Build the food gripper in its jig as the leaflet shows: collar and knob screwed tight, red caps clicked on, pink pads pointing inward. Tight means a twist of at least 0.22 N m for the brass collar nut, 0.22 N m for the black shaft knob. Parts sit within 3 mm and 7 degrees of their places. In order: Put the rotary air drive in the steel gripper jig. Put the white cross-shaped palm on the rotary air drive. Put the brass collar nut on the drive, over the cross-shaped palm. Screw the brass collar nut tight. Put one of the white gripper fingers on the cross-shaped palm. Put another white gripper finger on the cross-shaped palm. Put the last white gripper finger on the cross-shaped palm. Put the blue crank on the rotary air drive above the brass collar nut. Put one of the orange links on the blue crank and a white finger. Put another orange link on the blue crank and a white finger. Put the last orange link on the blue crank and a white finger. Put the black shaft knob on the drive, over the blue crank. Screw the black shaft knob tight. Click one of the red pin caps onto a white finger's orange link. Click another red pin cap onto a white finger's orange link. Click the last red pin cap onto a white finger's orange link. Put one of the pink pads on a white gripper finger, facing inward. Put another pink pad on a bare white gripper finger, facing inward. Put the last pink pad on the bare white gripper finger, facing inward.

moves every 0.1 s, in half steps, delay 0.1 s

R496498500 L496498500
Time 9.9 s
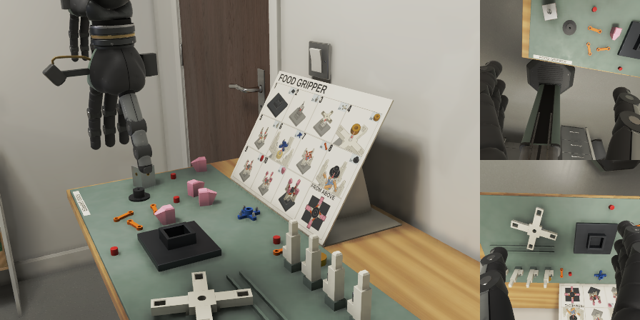C519 R455556429500600500449500586126t500425645i523574647m500574647r477574647e397459387 L420535530500600499551500414126t500576645i523426647m500426647r477426647e351449565

B501498500
B503491498
B505482497
B507474496
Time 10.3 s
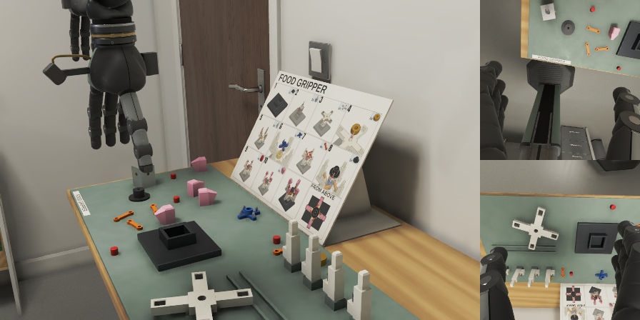C519 R456556427500600499449501586126t500425645i523574647m500574647r477574647e398459386 L421535529500600499551499414126t500576645i523426647m500426647r477426647e352449564

B510466494
B512459492
B514452491
B515448491
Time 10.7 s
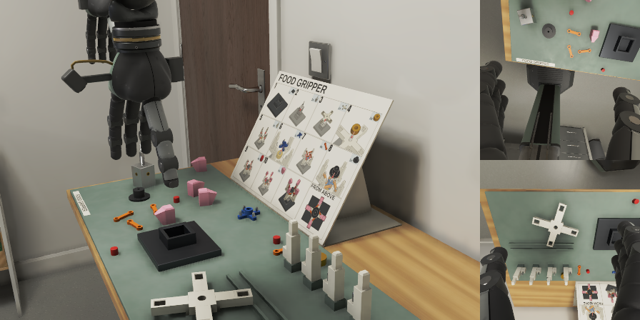C519 R468556412500600500451500587126t500425645i523574647m500574647r477574647e407459374 L435535514500600499549499413126t500576645i523426647m500426647r477426647e365449553

R498498500 B516445490
B516444490
B516442490
B516443490
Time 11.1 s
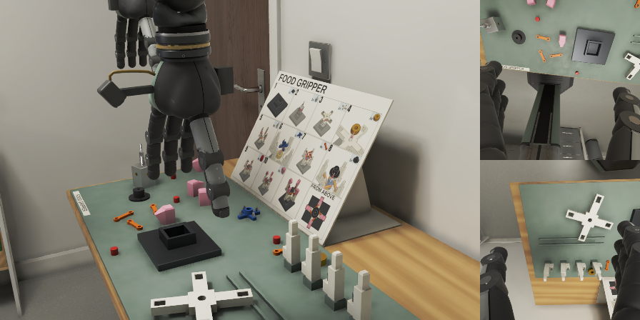C519 R484556390500600500454500589126t500425645i523574647m500574647r477574647e422459354 L454535493500600499547500411126t500576645i523426647m500426647r477426647e385449534

B515445490
B515448490
L494498504 B514453491
B512459493
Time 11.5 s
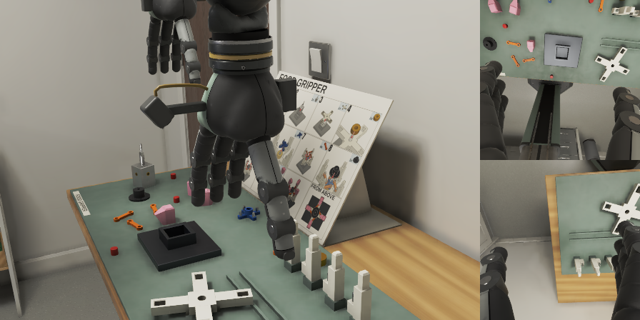C519 R500557367500600500456500590126t500425645i523574647m500574647r477574647e437459333 L473535471500600500544500410126t500576645i523426647m500426647r477426647e404449514

B510466494
B508473495
B505481497
B502490498
